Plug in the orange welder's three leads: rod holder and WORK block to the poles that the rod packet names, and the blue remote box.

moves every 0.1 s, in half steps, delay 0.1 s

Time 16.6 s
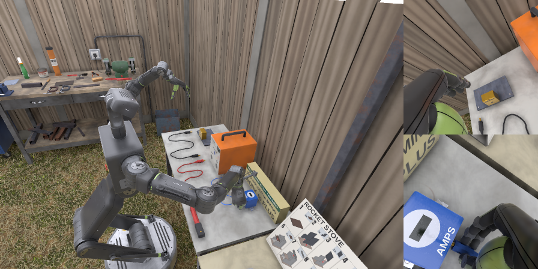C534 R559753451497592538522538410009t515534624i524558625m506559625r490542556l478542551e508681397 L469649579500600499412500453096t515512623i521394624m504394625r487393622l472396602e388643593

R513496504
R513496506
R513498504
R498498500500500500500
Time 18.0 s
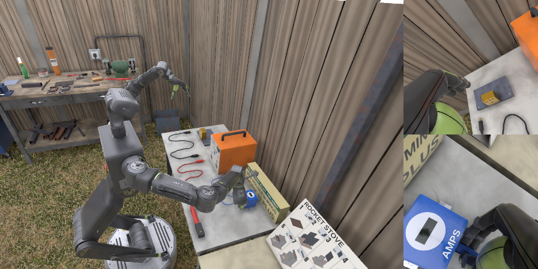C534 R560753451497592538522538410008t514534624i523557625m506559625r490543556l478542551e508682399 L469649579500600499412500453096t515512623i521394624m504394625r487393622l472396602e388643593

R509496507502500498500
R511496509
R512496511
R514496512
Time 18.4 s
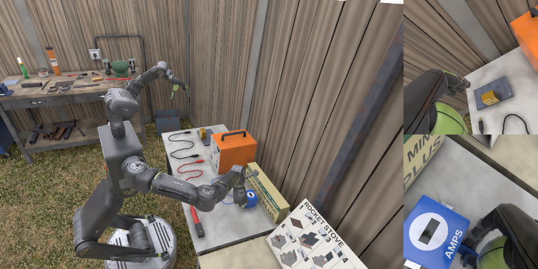C534 R561753452498593538523537410008t512534624i518557625m507558625r490543556l478542551e508682400 L469649579500600499411500453096t515512623i521394624m504394625r487393622l472396602e389643593

hold
Rt508539479m498482490
hold
hold
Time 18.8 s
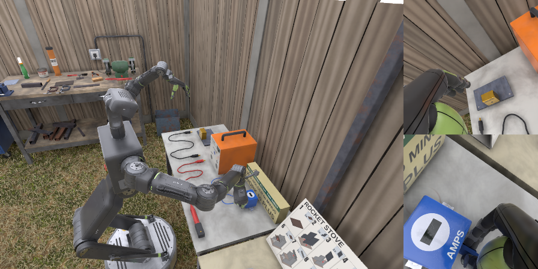C534 R561753452497593538522537410008t511535624i517558625m506558625r490543556l478542551e509682401 L469649579500600499411500454096t515512623i521394624m504394625r487393622l472396602e389643592

hold
R509496507
R509498505
hold
hold
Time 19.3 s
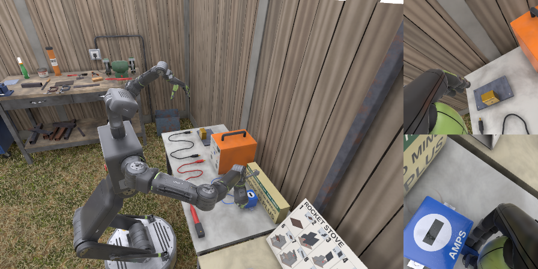C534 R562753452498593538523537410008t509535623i516558625m502559625r490543556l478542551e509682401 L469649579500600499412500453096t515512623i521394624m504394625r487393622l472396602e389643592

R511496507504500497500t511537480m503481489
R515496508
hold
Rt510538480m502482490
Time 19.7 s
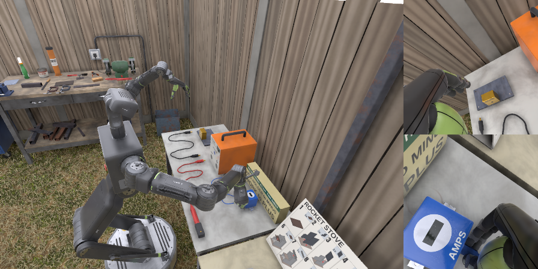C534 R562752452498592539523538410008t510535623i516558625m503559625r490543556l478542551e509682401 L469649579500600499412500453096t515512623i521394624m504394625r487393622l472396602e389643593

hold
hold
R503496504
R498496502
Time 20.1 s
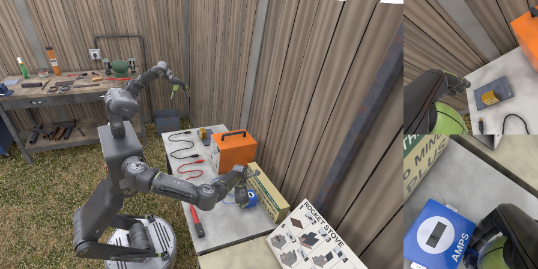C534 R563753452498592539523538410008t508535623i516558625m500559624r490543556l478542551e509682401 L469649579500600499412500453096t515512623i521394624m504394625r487393622l472396602e389643593

R496498501500500500500
R494498499
hold
hold
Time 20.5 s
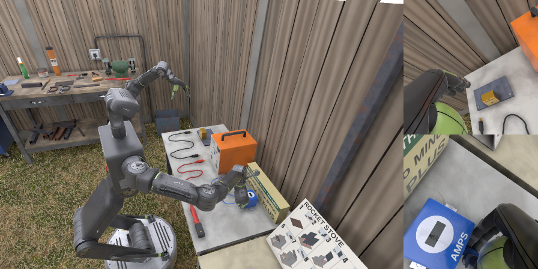C534 R563753452498592539523538410008t510535623i516558625m500558624r490543556l478542551e509682400 L469649579500600499412500453096t515512623i521394624m504394625r487393622l472396602e388643592

R496496499t507530487i504480492m505485493
Rt502511497i502494498m502495498
R496494499t499499500i498501500m499501500
R498492498t498497500i494503500m496503500
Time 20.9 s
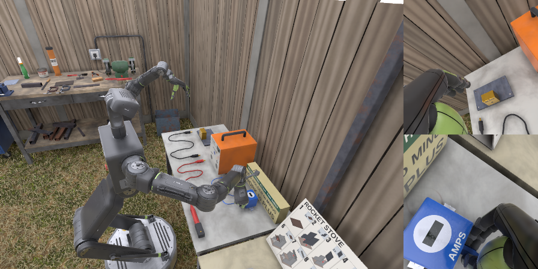C534 R562753452498592538523538410009t512534624i522558625m505559625r490543556l478542551e508682399 L469649579500600499412500453096t515512623i521394624m504394625r487393622l472396602e388643593

R493482491t499496500i497505500m498504500
R484468486t502491500i501509500m500509500r500500503l501498502
R470450486t503493500i504507500m503507500r500499504l500499503
R457436492t504496500i505503500m503503500r500498507l501498506
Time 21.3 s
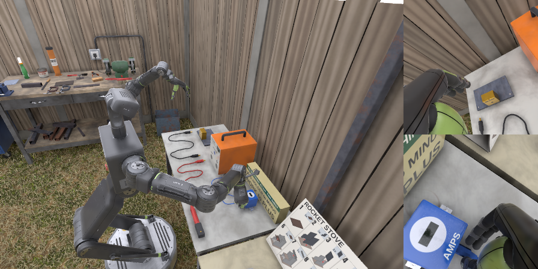C534 R561749451498592539523538410020t510529624i516564625m501564625r490543557l478542551e508680397 L469649579500600499412500453096t515512623i521394624m504394625r487393622l472396602e388643593

R439424508i504500500m503500500l500499503
R422418523i503500500m503499500r500500503l501498503
R415414530i503500500r500500502l500499503
R415416530r500500502
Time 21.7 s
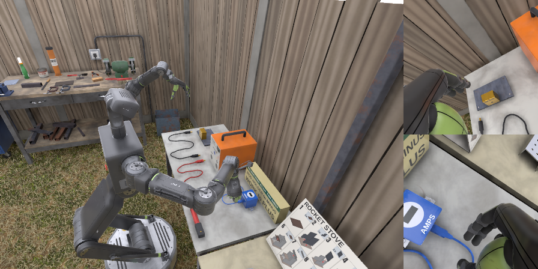C534 R549734452499592539523538410027t514525624i522568626m505568625r490541563l479539556e506674390 L469649579500600499412500453096t515512623i521394624m504394625r487393622l472396602e388643592

R425426526
R436438523r500499501l500500501e503466510
R454452516r500499501e501456508
R469468512e501464510
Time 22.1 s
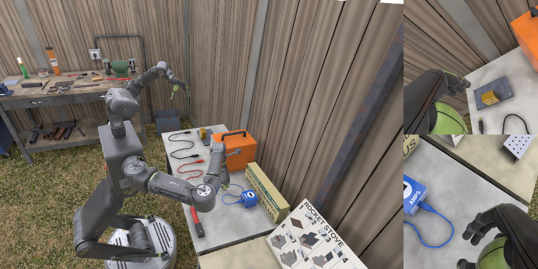C534 R533718457499592539523538410027t514525624i524568626m506567625r490541565l478539559e506668390 L469649579500600499411500453096t515512623i521394624m504394625r487393622l472396602e388643593

R482486504e501486508
R492492501e501494504
Re500500502
hold
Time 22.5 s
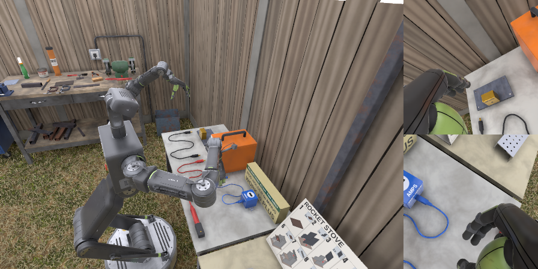C534 R529714459498592538523538410027t514525624i524568626m506567625r490540566l478539559e506663391 L469649579500600499412500453096t515512623i521394624m504394625r487393622l472396602e388643593

hold
Lr500502500
Li501500500m501500500r500520501l501508504
Li502500500r501551487l503537506
Li502500500m502500500r502562458l507561486
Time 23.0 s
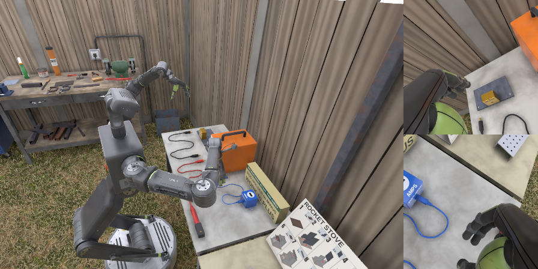C534 R529714459498592539523538410027t514525624i524568626m506567625r490540566l478539559e506663391 L469649579500600499411500453096t515512623i521394624m504394625r487399622l472397603e388643593

Lr502542447l506554460
Lr502516462l505527456
Lr501502486l501504474
Lr500500498l500500491
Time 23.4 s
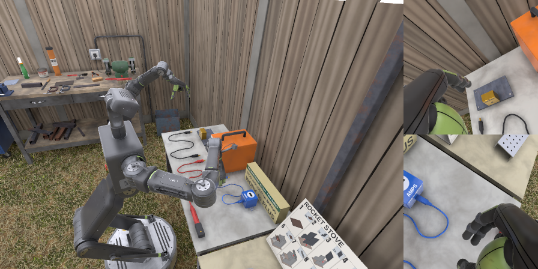C534 R529714459498592539523538410027t514525624i524568626m506567625r490540566l478539559e506664391 L469649579500600499412500453096t515512623i523394624m506394625r490460570l479462567e388643593

L498500500t500495501i501507501m500506500r500499496l500499494
L497514510500494498500t500488501i501515501m500512500
L497532523499484496500t500487501i500514501m500512500
L497554539497476494500t500487500i500511500m500512500
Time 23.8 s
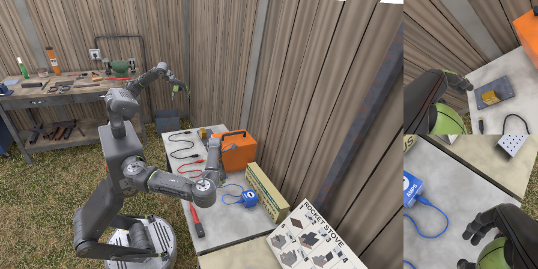C534 R529714459498592539523538410027t514525624i524568626m506567625r490540566l478539559e506664391 L469652581501600499413500450085t515504624i524406626m506402625r490460566l479461560e388644593

L499572551495468493500t500488500i500511500m500512500
L498588563495460491500t500487500i500511500m500512500
L499598569497456490500t500487500i500511500m500512500
L499602571497454490500t500489500i500511500m500512500
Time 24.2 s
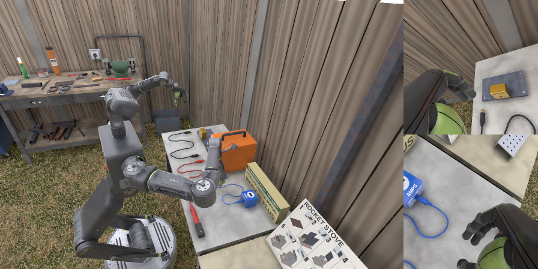C534 R529714459498592539523538410027t514525624i524568626m506567625r490540566l478539559e506664391 L469668593507600497429503430055t515489624i524419626m506417625r490460566l479461559e382652596

L499604571494454489500t500491500i500505500m500510500e475536505
L497604571494454489500t500498500i500505500m500505500
L497602569497454490500t500498500m500503500
L499602569497454490500t500497499i500504499m500503499
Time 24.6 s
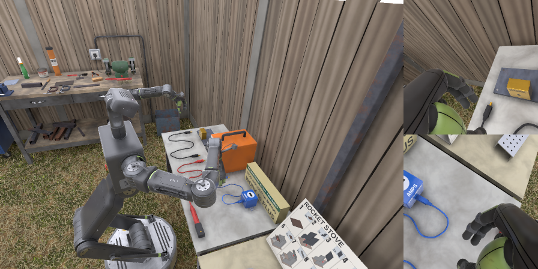C534 R529714459498592539523538410027t514525624i524568626m506567625r490540566l478539559e506664391 L469691608515599497457504410037t515480624i524428626m506428625r490460566l479461559e376661597

L499602571496454488500t501482496i499510498m500509497r500500498l500500498
L499602571496454488500t500494499i500503499m500503499r500500499l501500500
L499602571497454490500t500503501i500497501m500498501r500500501l500500501e529526502
L499602569497454490500m500495502e534522501
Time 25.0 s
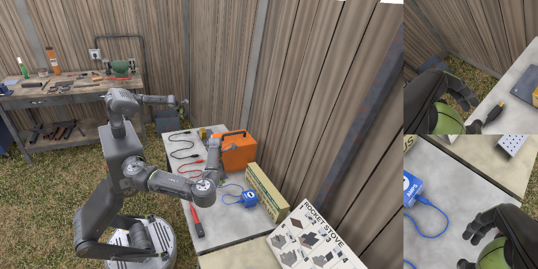C534 R529714459498592539523538410027t514525624i524568626m506567625r490540566l478539559e506664391 L469714624523597501490503401020t516469623i523434624m506434624r490460565l479461559e378668598

L501600564496456488500r500500501
L500594548497468492500i500499500
L500582528499480496500
L499562510500490498500
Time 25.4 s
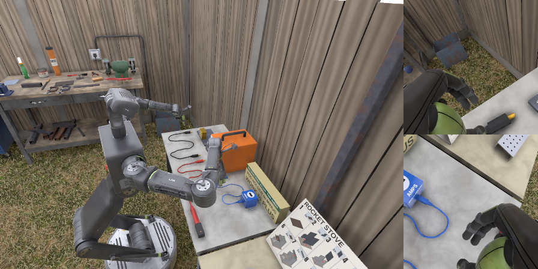C534 R529714459498592539523538410027t514525624i524568626m506567625r490540566l478539559e506664391 L470736637528596505517500402032t515477624i524429626m506430625r490460566l478461560e385674598

L500540500
L500518498
hold
hold
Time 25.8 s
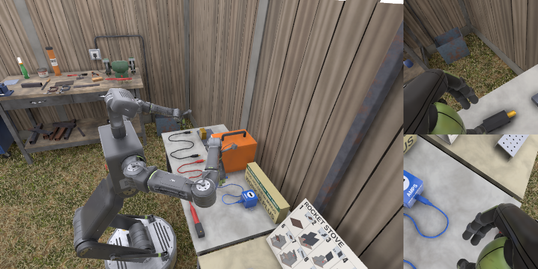C534 R529714459498592539523538410027t514525624i524568626m506567625r490540566l478539559e506664391 L470744638528596506520500402033t515477624i524429626m506430625r490460566l478461560e388677598

hold
hold
hold
L499494496
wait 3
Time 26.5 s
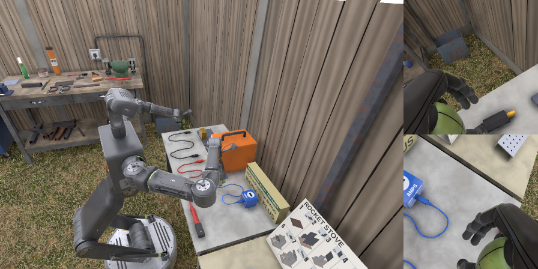C534 R529714459498592539523538410027t514525624i524568626m506567625r490540566l478539559e506664391 L470743637528596506520500402033t515477624i524429626m506430625r490460566l478461560e388677598

L506508497
L514522498500498498500
L522534499e534510495
L524538499500498500500
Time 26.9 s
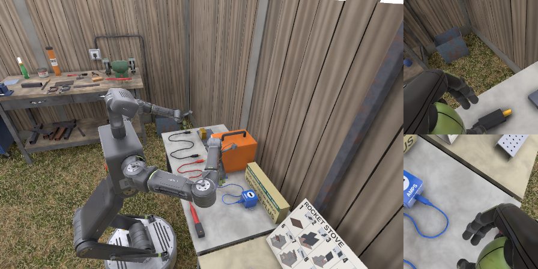C534 R529714459498592539523538410027t514525624i524568626m506567625r490540566l478539559e506664391 L472747638529596506521500402033t515477624i524429626m506429625r490460566l478461560e390678597

L516532498
L504526497
L498512498
hold
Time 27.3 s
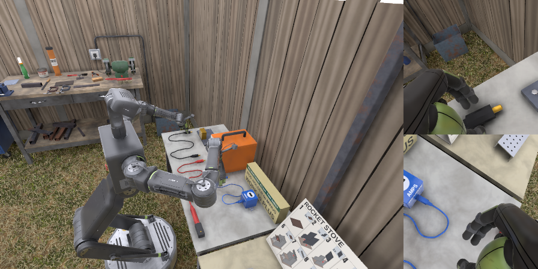C534 R529714459498592539523538410027t514525624i524568626m506567625r490540566l478539559e506664391 L475754638528596506521500402033t515477624i524429626m506429625r490460566l478461560e395681596

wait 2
L500498498
L500502498
L500506498
L500508500
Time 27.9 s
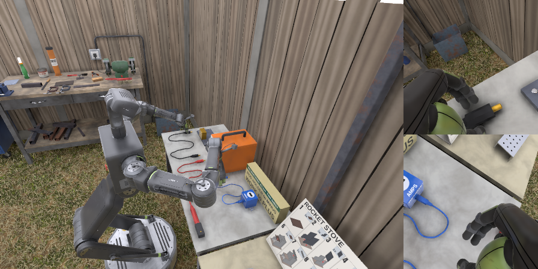C534 R529714459498592539523538410027t514525624i524568626m506567625r490540566l478539559e506664391 L475754637529596506521500402033t515477624i524429626m506429625r490460566l478461560e395682596

L500508500
L500508498
L498508498
L498508498
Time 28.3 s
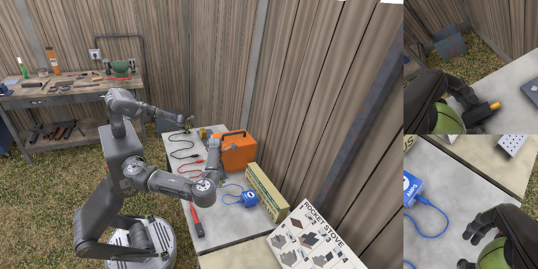C534 R529714459498592539523538410027t514525624i524568626m506567625r490540566l478539559e506664391 L475757637529596506521500402033t515477624i524429626m506429625r490460566l478461560e396683596

L498496498
Lm500499501
hold
hold
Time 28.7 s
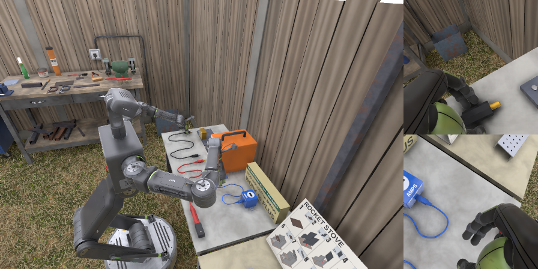C534 R529714459498592539523538410027t514525624i524568626m506567625r490540566l478539559e506664391 L475757637529596506521500402033t515477624i524429626m506429625r490460566l478461560e396683596

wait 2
L498498498t500495500i500505500m500505500
L496498499m500506500
Lt500495500i500506500m500506500
Lt500496500i500506500m500506500
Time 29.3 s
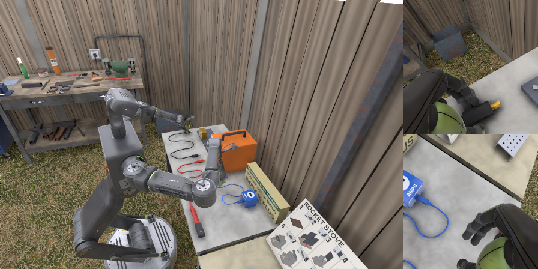C534 R529714459498592539523538410027t514525624i524568626m506567625r490540566l478539559e506664391 L475757638529596506521500402024t515473624i524434626m506434626r490460566l478461560e396683596

Lt500496500i500506500m500506500
Lt500496500i500506500m500506500
Lt500495499i500503499m500503499
Lt501484495i499507497m500507496r500500497l501500498
